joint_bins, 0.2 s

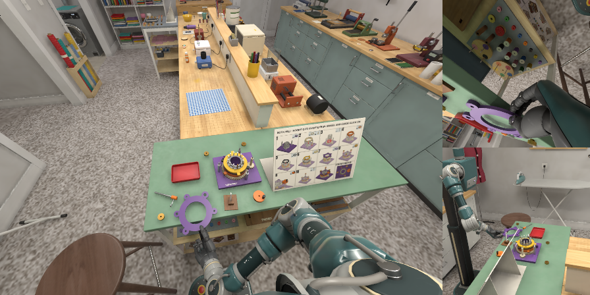R joints 33 20 -125 98 -42 -85 -59, 315 32 1, 96 25 14, 12 10 -99, 0, tips 15 43 123, 23 56 125, 7 58 124, -10 43 55, -22 42 50. Torso joints 874. Base. Head -10 50. Camera 127 -16 731, 63 -11 -77, -18 -98 0

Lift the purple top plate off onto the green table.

129 129 128 133 129 126 125 0 128 128 128 128 128 128 128 128 128 128 128 128 128 128 128 128 128 128 128 128 128
